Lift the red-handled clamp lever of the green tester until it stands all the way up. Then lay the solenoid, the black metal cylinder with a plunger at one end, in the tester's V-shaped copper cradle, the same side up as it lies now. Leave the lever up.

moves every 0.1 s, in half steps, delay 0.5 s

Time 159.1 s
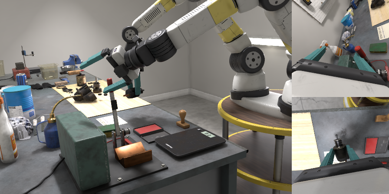C516 R481588580500600500562500421047e557475588 L452549492415539534550580532110e591487476

R530494404500504500500 L546496419
R531496400499506502500 L553496417e526494477
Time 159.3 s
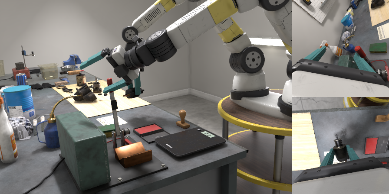C516 R481588579500600500562500421047e557475588 L452549492415539535550580532110e591487476

R531496400499506502500 L554498415
R531496400500506500500 L556496417
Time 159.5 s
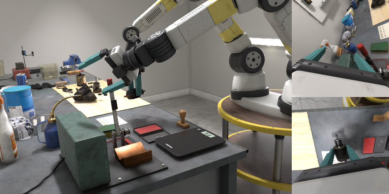C516 R482588574500600500561500421047e558475587 L451549488415539535550580532110e591488475

R532496398500506500500 L557498415
R531494397499506502500 L556498417
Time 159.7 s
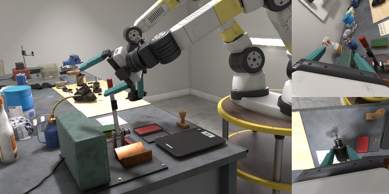C516 R485587564501600500560500420047e559474584 L455549480415539535550580533110e593488473

R530494398497506500500 L554496415
R531496400498506499500 L554496415
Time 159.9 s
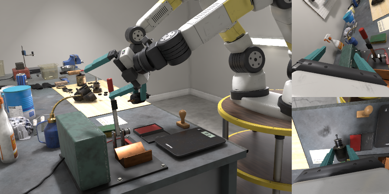C516 R488588553500600500558500419047e560474580 L461549471415539534550580533110e596487470

R531496400500506500500 L555498418
R531496400500506500500 L553496420
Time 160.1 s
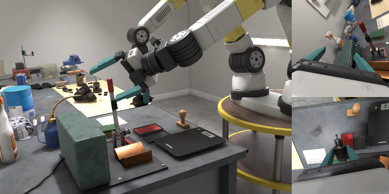C516 R492588542500600500556500417047e561474575 L467549461415539534550580533110e600486468

R526496400499506502500 L550496425
R518498400499506502500 L545496434
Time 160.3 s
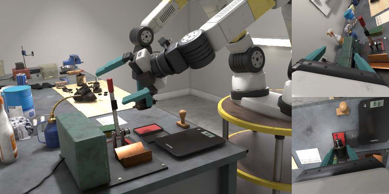C516 R495587530500600500554500416047e561474570 L473549452415539534550580533110e603486465

R504502398 L534498451
R483504402498504499500 L523498467
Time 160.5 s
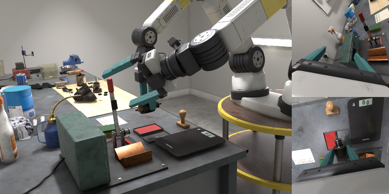C516 R498588519500600500552500415047e561475565 L479548442415539535550580533110e606486462

R455510416 L511498486
R435516431 L504498498
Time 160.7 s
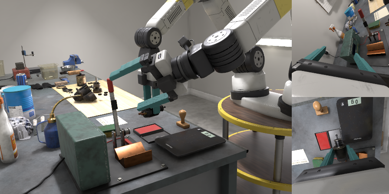C516 R501587510500600500550500414047e561477559 L484548435415539535550580533110e609487459

R433530447
R440540460
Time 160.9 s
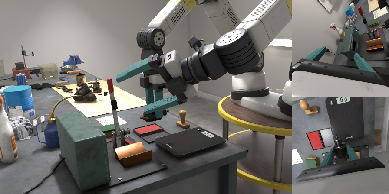C516 R503588496500600500548500412047e561479552 L490548426415539534550580533110e611488456

R462540477
R484534495
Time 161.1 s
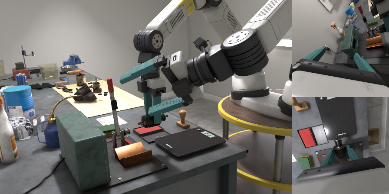C516 R500589485501600500547500412047e559485545 L491548422415539535550580533110e611489454

R496516502
hold
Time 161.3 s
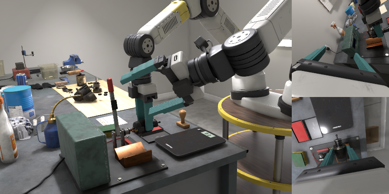C516 R492592477501600500547500412047e553494538 L492548422415539535550580533110e612490454

R500494503
hold
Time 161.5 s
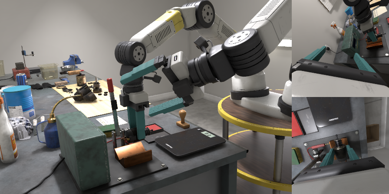C516 R486597473501600500547500412047e548503533 L491548422415539535550580533110e612489454

hold
hold
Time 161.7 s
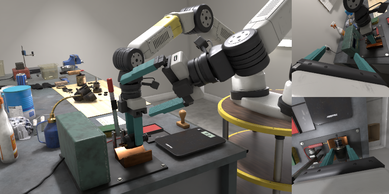C516 R485601472501600500547500412047e547507531 L492548422415539535550580533110e612489454

R501496506 L501498506
hold
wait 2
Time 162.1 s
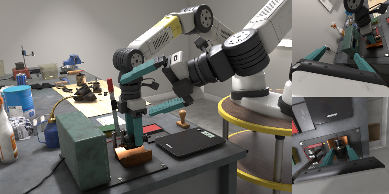C516 R485601472500600500547500412047e547507531 L491548422415539535550580533110e612490454

R499508507
R497522510
R498526509
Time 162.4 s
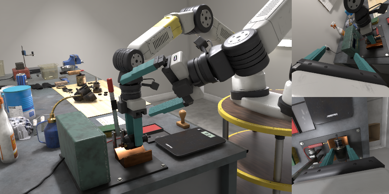C516 R485601473500600500547500412047e546507531 L491548423415539535550580533110e612489454

R500518503
R502506501
R502498504
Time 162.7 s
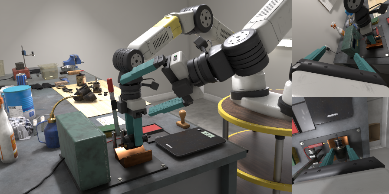C516 R485601473500600500547500412047e546507531 L491548423415539535550580533110e612489454

hold
hold
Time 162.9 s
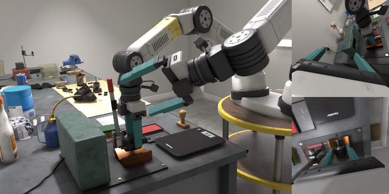C516 R484603473500600500547500412047e546508531 L491548423415539535550580533110e612489454

R500498503500500500515
hold
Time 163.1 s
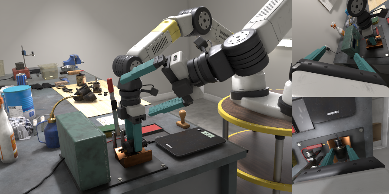C516 R484607474501600500547500412047e545509531 L491548423415539535550580533110e612489454

R502498501 L499498504
hold
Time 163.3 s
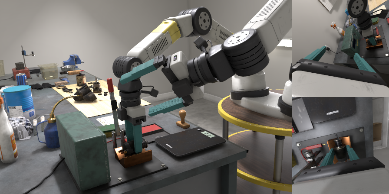C516 R484607474500600500547500412047e545509531 L491548423415539535550580533110e612489454

R502498501499500502500
hold
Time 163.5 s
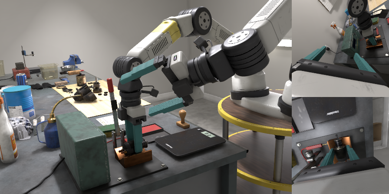C516 R484607474500600500547500412047e545509531 L491548423415539535550580533110e612489454

R502496504
R500486503
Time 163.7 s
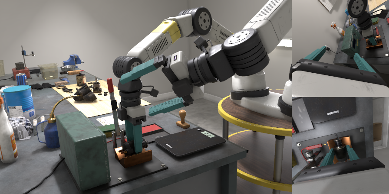C516 R484607474500600500547500412047e545509531 L491548423415539535550580533110e612489454

R500472503
R503452502
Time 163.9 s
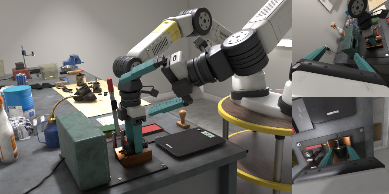C516 R484607474500600500547500412061e545509531 L491548423415539535550580533110e611489454

R506436505
R518426512
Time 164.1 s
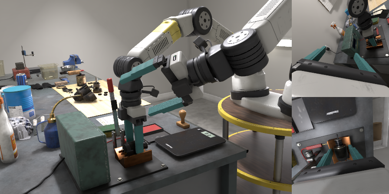C516 R484607474500600500547500412062e545509531 L491548423415539535550580533110e611489454

R531426519
R540434524
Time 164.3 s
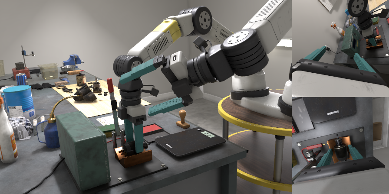C516 R484606474500600500547500412062e546508531 L491548423415539535550580533110e611489454

R543448524
R533462519
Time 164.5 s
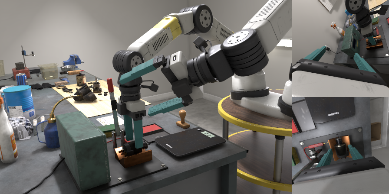C516 R484603474500600500547500412062e546506532 L491548423415539535550580533110e611489454

R522474515
R513486510
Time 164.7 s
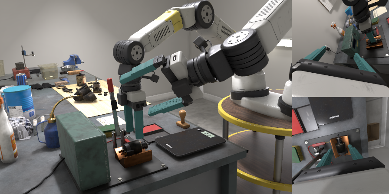C516 R486593475500600500547500412062e549502534 L491548423415539535550580533110e611489454

hold
hold
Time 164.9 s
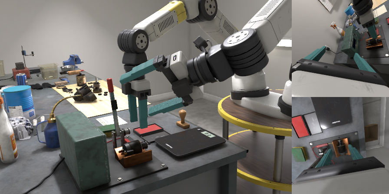C516 R490585477499600500547500412062e552495537 L491548423415539535550580533110e611490454

hold
hold
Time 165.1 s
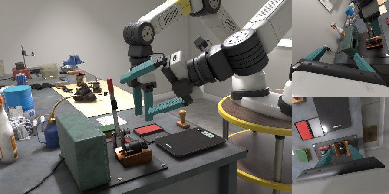C516 R494581479499600499547500412062e555490539 L491548423415539535550580533110e611490454

hold
hold
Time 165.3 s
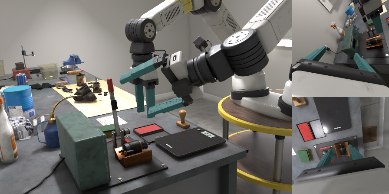C516 R495579480500600500547500412062e557489540 L491548423415539535550580533110e611490454

hold
hold
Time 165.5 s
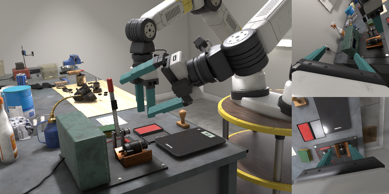C516 R495579480500600500547500412062e557489540 L491548423415539535550580533110e611490454

hold
hold
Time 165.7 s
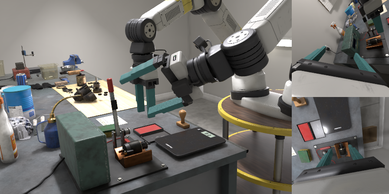C516 R495579480500600500547500412062e556489540 L491548423415539535550580533110e611490454

hold
hold
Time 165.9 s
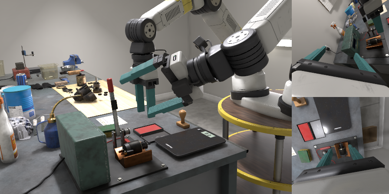C516 R495579480500600500547500412062e556489540 L491548423415539535550580533110e611490454

hold
hold
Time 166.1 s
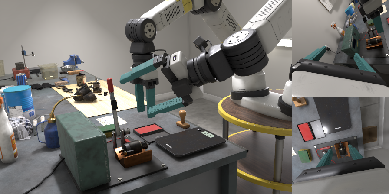C516 R495579480500600500547500412062e556489540 L491548423415539535550580533110e611490454

done
